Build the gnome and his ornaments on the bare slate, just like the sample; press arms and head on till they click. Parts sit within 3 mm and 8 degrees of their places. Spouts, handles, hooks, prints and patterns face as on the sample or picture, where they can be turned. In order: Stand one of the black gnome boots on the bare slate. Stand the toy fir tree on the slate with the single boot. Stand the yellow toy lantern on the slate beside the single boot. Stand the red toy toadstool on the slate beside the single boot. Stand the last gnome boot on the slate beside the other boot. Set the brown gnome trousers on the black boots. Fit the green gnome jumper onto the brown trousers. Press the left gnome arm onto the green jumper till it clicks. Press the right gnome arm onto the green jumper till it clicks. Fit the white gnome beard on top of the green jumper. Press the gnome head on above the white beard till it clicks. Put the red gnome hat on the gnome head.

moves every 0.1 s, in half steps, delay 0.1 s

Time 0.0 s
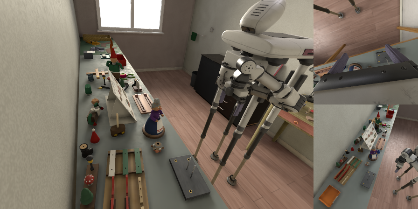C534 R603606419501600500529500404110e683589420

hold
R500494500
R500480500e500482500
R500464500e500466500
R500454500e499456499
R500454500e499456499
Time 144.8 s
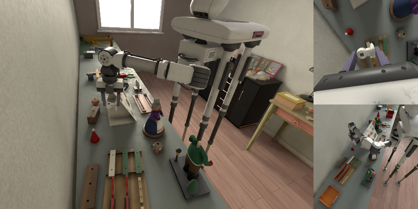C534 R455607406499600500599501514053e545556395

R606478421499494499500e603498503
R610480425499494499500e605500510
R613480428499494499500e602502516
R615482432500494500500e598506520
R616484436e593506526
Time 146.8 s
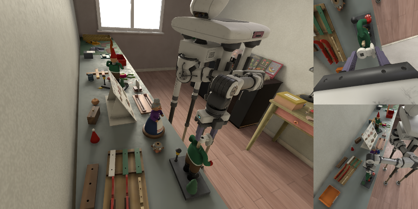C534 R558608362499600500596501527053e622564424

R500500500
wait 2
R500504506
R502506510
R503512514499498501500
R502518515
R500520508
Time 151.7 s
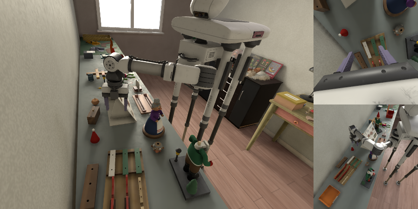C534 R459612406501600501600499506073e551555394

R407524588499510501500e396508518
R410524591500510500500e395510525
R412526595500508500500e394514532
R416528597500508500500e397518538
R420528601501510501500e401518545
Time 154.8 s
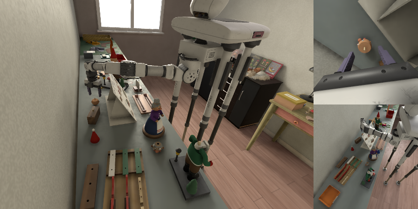C534 R397657505501600501598499481070e468576455

Re503450530
R501500501e501454534
Re503456538
R500500503e504462539
Re506466538
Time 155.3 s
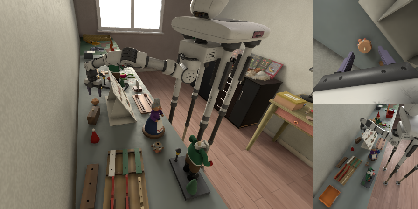C534 R397657505501600501598499481070e468563464

Re504474534
hold
R500500500
hold
hold
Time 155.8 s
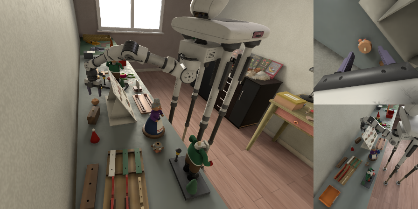C534 R396657505501600501598499481070e468558470

R500502500
R499510499499500501500
R497522494e494518495
R497538494497498500500e490536490
R497550494e488546489
R496554496e491546489
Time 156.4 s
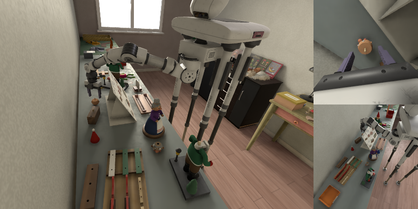C534 R396660505501600500598499481070e467562469

R499550499e491544492
R500536500e495534490
R500522500500498500500e498522493
Re498512496
hold
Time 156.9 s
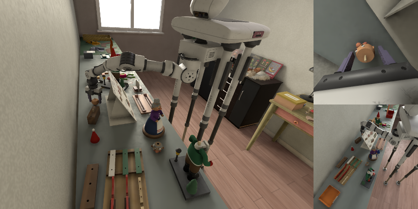C534 R395672504501600500598499483070e465572467

hold
R500500500500500500471
hold
hold
hold
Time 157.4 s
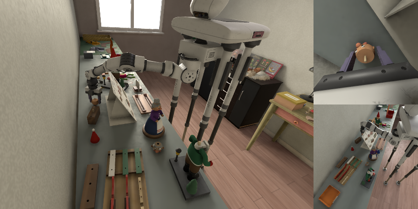C534 R395673504501600500598499483055e465573467

hold
hold
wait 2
R501484499
R501466496e505490477
R500444489500504500500e507490463
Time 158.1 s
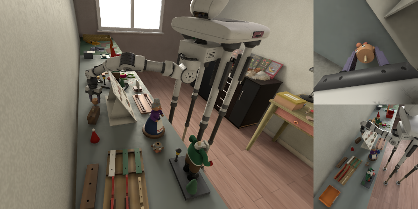C534 R395670504501600499598499483051e466572466

R501426479500508500500e511484453
R503406459500512500500e520464443
R508396439500516500500e529446439
R515402419500520500500e537456422
R523414404501522499500
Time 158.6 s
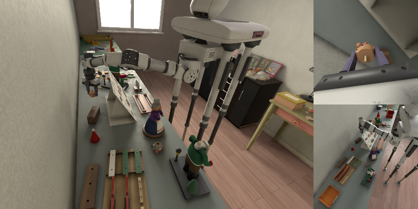C534 R397647493500600499596500472051e470564453

R533426394501522499500
R540436392500524500500e559478407
R545444389500526500500e560502403
R551450386501526499500e569500408
R559456389501526499500e572506414
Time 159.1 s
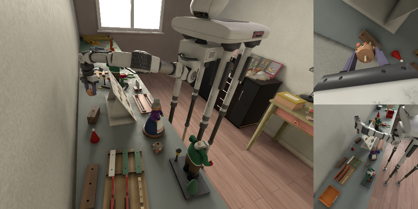C534 R406630468500600500588500453051e486557428

R564458393499528499500
R570462393499528499500
R574464394500528500500e588508432
R577468397500530500500
R581470398500530500500
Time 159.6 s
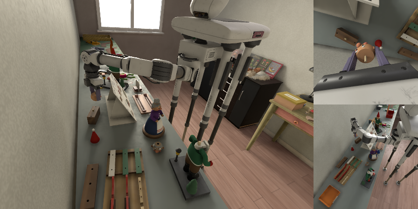C534 R427618436500600500571500429051e509557406

R587470403500530497500
R590472406500530497500e602494466
R591474410500530500500e604492473
R597476413500530500500e607498479
R600478416500530500500e607504485
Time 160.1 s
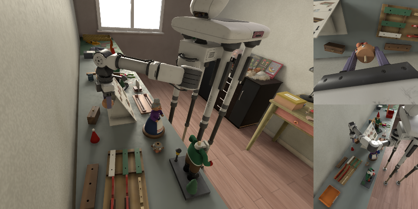C534 R449611412500600500550500413051e537558395

R603478418500530500500e606506492
R607478422500528497500e602506499
R609480427500528497500e602494510
R611482431499528499500e604494517
R614482436500528500500e601506520
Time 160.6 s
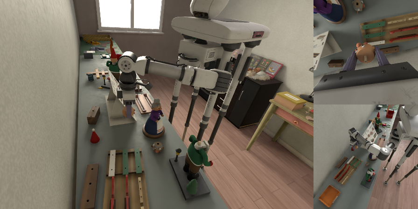C534 R481605389500600501522501402051e567558394

R618484440500526500500e599516523
R621484443499524499500e594518528
R624486449500524497500e590514535
R624490457500522497500e590488550
R627492463500520500500e589486558
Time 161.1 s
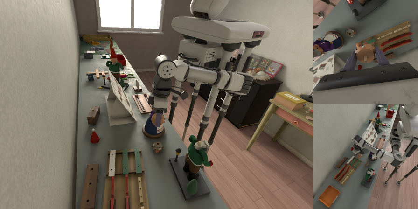C534 R510601376500600501500501400051e594562402

R626494470500520500500e583504555
R618502479499516499500e573502557
R604508485499510499500e562488560
R583514493e549494551
R564518499501502499500e537510534
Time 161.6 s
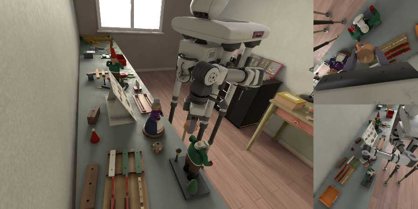C534 R545601368500600500485500401051e615560418

R538520500e523514519
R516518501
R504510501
R500504500
hold
